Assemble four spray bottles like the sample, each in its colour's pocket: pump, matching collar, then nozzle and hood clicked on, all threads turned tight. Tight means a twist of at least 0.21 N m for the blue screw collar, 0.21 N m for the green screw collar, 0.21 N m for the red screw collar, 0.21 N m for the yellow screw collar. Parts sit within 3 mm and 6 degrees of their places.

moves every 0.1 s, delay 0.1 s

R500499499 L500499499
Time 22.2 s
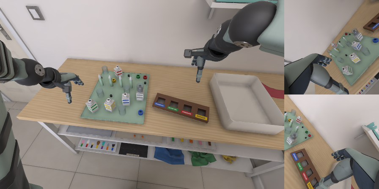C549 R546581345499600500514501599081t513490603i518589604m503590605r489590602e575518261 L429602338500600499486499401081t513510603i518411604m503411605r489410602e453511271 E508548

E490500
E465500
E431500
E400500
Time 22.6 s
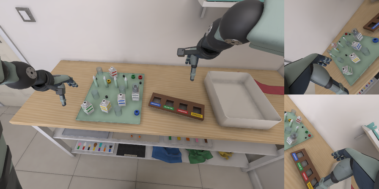C549 R536581349499600499506501600081t513490603i518589604m503590605r489590602e572518267 L421602333501600499493499400081t513510603i518411604m503411605r489410602e450511267 E503548

E383500
E384500
E404500
E439500
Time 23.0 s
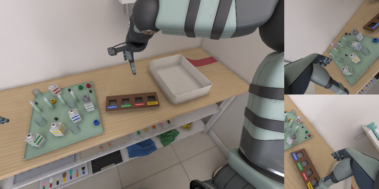C549 R477581354500600499460501591081t513490603i518589604m503590605r489590602e546518298 L381602287501600500540499408081t513510603i518411604m503411605r489410602e437511242 E476548

hold
hold
hold
hold
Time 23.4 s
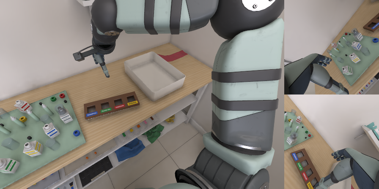C549 R458581349500600499446501584081t513490603i518589604m503590605r489590602e535518304 L373602269501600500553499415081t513510603i518411604m503411605r489410602e435511233 E467548

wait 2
R501500499 L501500499
R501504499e499505501 L501504499e499505501
R501512499e499513501 L501512499e499513501
R501520499e499520501 L501520499e498520502
R501524499e499523502 L501524499e497523502
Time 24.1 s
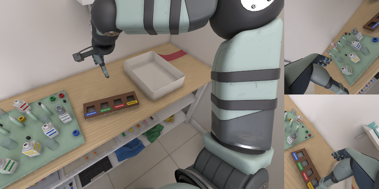C549 R457582349500600499446501584081t513490603i518589604m503590605r489590602e534518305 L373602269501600500554499416081t513510603i518411604m503411605r489410602e435511233 E467548

R501523499e499523502 L500523499e497523502
R501519499e498521500 L501519499e499522501
R501512499e498517499 L501512499e502518499
hold
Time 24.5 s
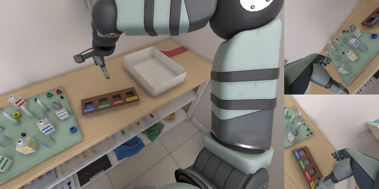C549 R458583349500600499446501584081t513490603i518589604m503590605r489590602e535519305 L373603269501600500553499416081t513510603i518411604m503411605r489410602e435511233 E467548

hold
hold
hold
hold
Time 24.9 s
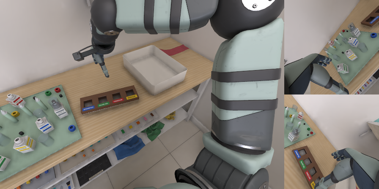C549 R457581349500600499446501584081t513490603i518589604m503590605r489590602e535518305 L373602269501600500554499416081t513510603i518411604m503411605r489410602e435511233 E467548

hold
Rr500496501
Ri501500500m501500500r500476499
Ri502500500r501449481
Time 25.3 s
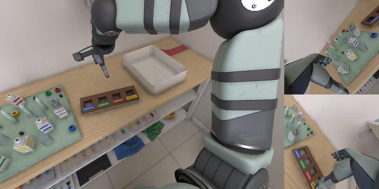C549 R457581349500600499446501584081t513490603i518589604m503590605r489587603e535518305 L373602269501600500553499416081t513510603i518411604m503411605r489410602e435511233 E467548

Rm502500500r502450459
Rr503471459
Rr502493472
hold
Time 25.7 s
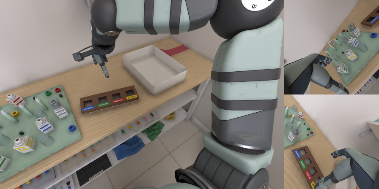C549 R457581349500600499446501584081t513490603i520589604m505590605r491534563e535518305 L373602269501600500554499416081t513510603i518411604m503411605r489410602e435511233 E467548

Rr500500495
R502502498t500503501i500495501m500497500
R507507496t500506501i500491501m500494500
R513513494t500509501i500489501m500491500
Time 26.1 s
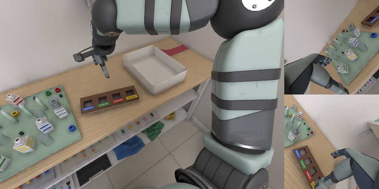C549 R458582349500600499446501584081t513491604i520586605m505588605r492534556e535518305 L373602269501600500554499416081t513510603i518411604m503411605r489410602e435511233 E467548

R520520492t500510500i500489500m500489500
R525528490t500511500i500489500m500489500
R529535488t500511500i500489500m500489500
R530541487t500511500i500489500m500489500
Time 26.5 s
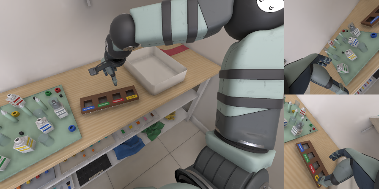C549 R467592345500600499446500584058t513503604i520572605m505575605r491534556e542520307 L373602269501600500553499416081t513510603i518411604m503411605r489410602e435511233 E467548

R528544488t500511500i500496500m500489500
R523544489500501500500t500504500i500495500m500495500
R517541492t500503500m500495500
R511535495501500499500t500499500i500499500m500499500e498516515
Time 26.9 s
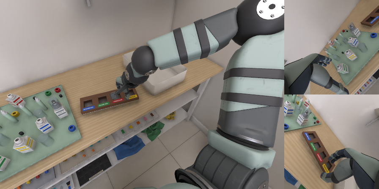C549 R477611341499600499447500585038t513513605i520564606m505565605r491534556e549525312 L373602269501600500553499416081t513510603i518411604m503411605r489410602e435511233 E467548

R506526497t500509499i500496499m500495499r500500499
R503516498t499500500i501500500m500499500
R501507498t500502500
Ri500501500
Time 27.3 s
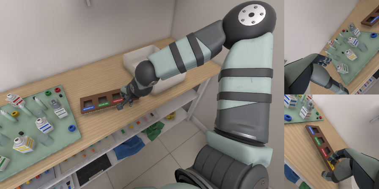C549 R480621340500600500446500584032t513517604i520561605m505561605r491534555e548530316 L373602269501600500553499416081t513510603i518411604m503411605r489410602e435511233 E467548

hold
Rr500500501
hold
hold
R501499499
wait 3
R500499499 B501502502
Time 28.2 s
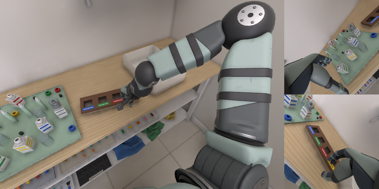C549 R480621340500600500446500584033t513516604i520562605m505562605r491534556e548531317 L373602269501600500553499416081t513510603i518411604m503411605r489410602e435511233 E467548

B507508509
B515518521
B524529534
B531538544
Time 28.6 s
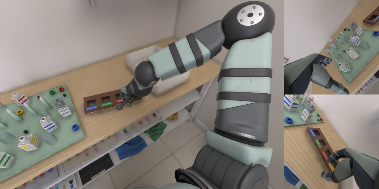C549 R479620340499600500446499584033t513516604i520562605m505562605r491534556e545531317 L372601269500600500554500416081t513510603i518411604m503411605r489410602e433511233 E467548

B536544551
B538548556
B538549557
B536547554
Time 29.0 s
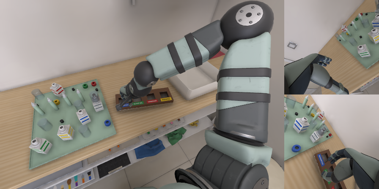C549 R480621339500600500446500584033t513516604i520562605m505562605r491534556e548530316 L373602269501600499554499416081t513510603i518411604m503411605r489410602e435511232 E467548

B532542548
B527534540
B520525530
B512514517
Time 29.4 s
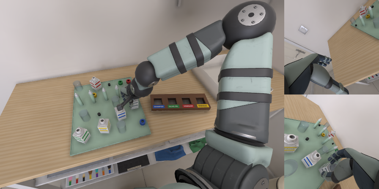C549 R481621339501600500446500584033t513516604i520562605m505562605r491534556e550530316 L374602269501600500553499415081t513510603i518411604m503411605r489410602e437511232 E467548

hold
hold
hold
hold
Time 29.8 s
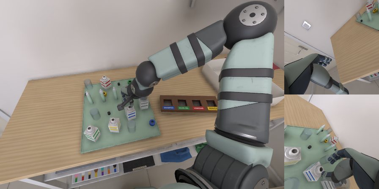C549 R481620339500600500446500584033t513516604i520562605m505562605r491534556e549530316 L374602269501600500553499415081t513510603i518411604m503411605r489410602e437511233 E467548

hold
hold
hold
hold
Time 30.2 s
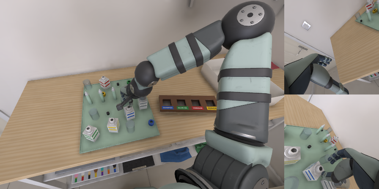C549 R480621340500600500446500584033t513516604i520562605m505562605r491534556e548531316 L373602269501600500554499416081t513510603i518411604m503411605r489410602e436511233 E467548

hold
hold
R500505499
R501511499499500501500
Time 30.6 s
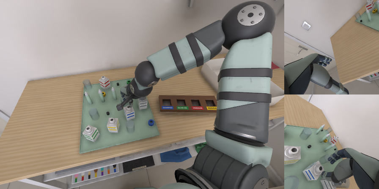C549 R480621340500600500446500584033t513516604i520562605m505562605r491534556e548530317 L373602269501600500554499416081t513510603i518411604m503411605r489410602e435511233 E467548

R501516499
R501519500
R501517500
R500513499
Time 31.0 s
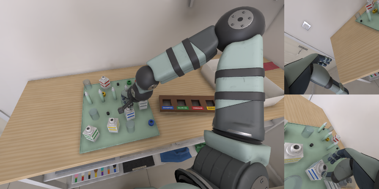C549 R480627340499600499446500584033t513516604i520562605m505562605r491534556e546534319 L373602269501600500553499416081t513510603i518411604m503411605r489410602e435511233 E467548

R500507498
hold
R501499499
hold
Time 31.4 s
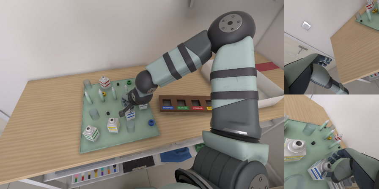C549 R480631339499600499446500584033t513516604i520562605m505562605r491534556e545536321 L373602269501600500553499416081t513510603i518411604m503411605r489410602e436511233 E467548

Rt500502500i500499500m500498500
R500499499t500505500i500496500m500495500
Rm500495500
Rt500505500i500496500m500495500
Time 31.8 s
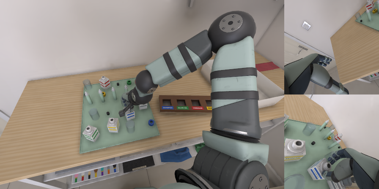C549 R480631340499600499446500584028t513519604i520559605m505559605r491534556e545536321 L373602269501600500554499416081t513510603i518411604m503411605r489410602e435511233 E467548

R500499499t500504500i500496500m500495500
Rt500504500i500496500m500495500
Rt500504500i500496500m500495500
Rt500504500i500496500m500495500
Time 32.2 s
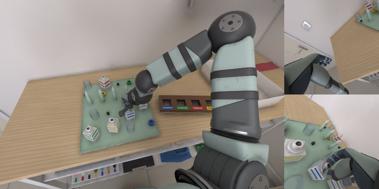C549 R480631340499600499446500584018t513524604i520555605m505553605r491534556e545536321 L373602269501600500553499416081t513510603i518411604m503411605r489410602e435511233 E467548

Rt500499500i500496500m500499500
Ri500495500
R501498499t500506498i500499499m500497498r500500499
R501490499t501515496i499497498m500493497r500500497
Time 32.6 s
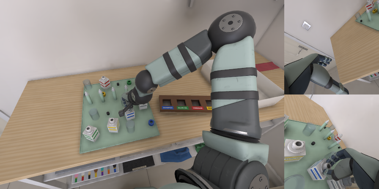C549 R480631340499600499446500584016t513523605i520551606m505552606r491534556e545536321 L373602269501600500554499416081t513510603i518411604m503411605r489410602e435511233 E467548

R501480499500501500500m500494498
R501469500t501514496i499495498m499493497
R503461501500502500500i499493498m499492497r500500498
R507453504500504500500t501513496r500500498e519484482
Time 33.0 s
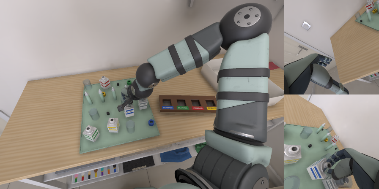C549 R480621340499600499447500585013t513526604i520552605m505551605r491534553e548531317 L373602269501600500553499416081t513510603i518411604m503411605r489410602e435511233 E467548

R511448508500505500500t501514496r500500498
R518448514500506500500r500500498
R526453519500507500500t501515495r500500498
R535464523500508500500i499493498m500492496r500500498e531506491
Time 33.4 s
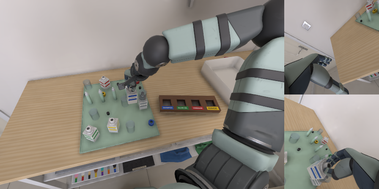C549 R486600345499600499454500589012t513526604i520552605m505550605r491534550e558525309 L373602269501600500553499416081t513510603i518411604m503411605r489410602e435511233 E467548

R543475524500509500500t501517494i499492498m500491496r500501498e534521502
R550488522500510500500t501519493i498491497m500490495r500501498e536528505
R554500519500510499500e535528501
R553514512500510499500r500501499
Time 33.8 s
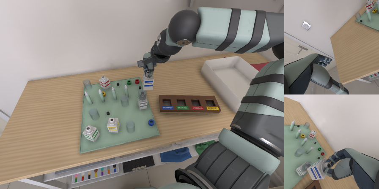C549 R505591355499600499467500594012t513527604i520552605m505550605r491535548e573532307 L373602269501600500553499416081t513510603i518411604m503411605r489410602e435511233 E467548

R549525506500510500500r500501499
R540536502500508500500
R530544500500506499500
R519545499501505499500
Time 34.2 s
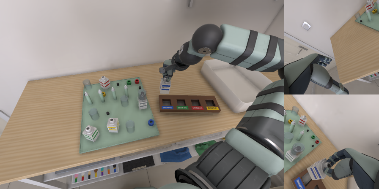C549 R525603358499600499480501598012t513526604i519552605m505550605r491536547e587547306 L373602269501600500553499416081t513510603i518411604m503411605r489410602e435511233 E467548

R510541498501504499500
R504532498
R501522498500501500500
R501511498
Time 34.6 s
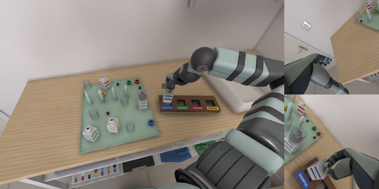C549 R529620358500600499484501599012t513527604i519552605m505550605r491536547e591559308 L373602269501600500553499416081t513510603i518411604m503411605r489410602e435511233 E467548

hold
R500499499
hold
hold
R499500499500497499500
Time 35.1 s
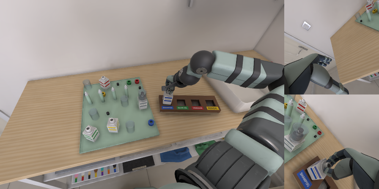C549 R529622358499600499484501599012t513526604i519552605m505550605r491536547e592561308 L373602269501600500554499416081t513510603i518411604m503411605r489410602e435511233 E467548

R499502500501494498500e502509501
R500506500501494498500
R500509499
R500510499
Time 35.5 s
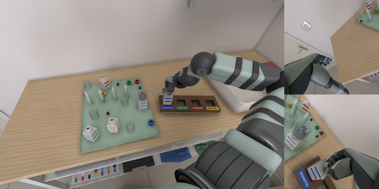C549 R529624359502600500478500597012t513527604i519552605m505550605r491536547e593564308 L373602269501600500553499416081t513510603i518411604m503411605r489410602e435511233 E467548

R500510499
R500509499500500500500
R500509498
hold
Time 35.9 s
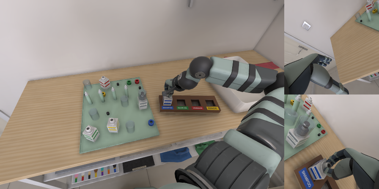C549 R529629359502600500478501597012t513526604i519552605m505550605r491536547e593566308 L373602269501600500554499416081t513510603i518411604m503411605r489410602e435511233 E467548

R500501499
hold
R500501499
Rt500515495i500494498m499493497
Rt500505498i500498499m500498499
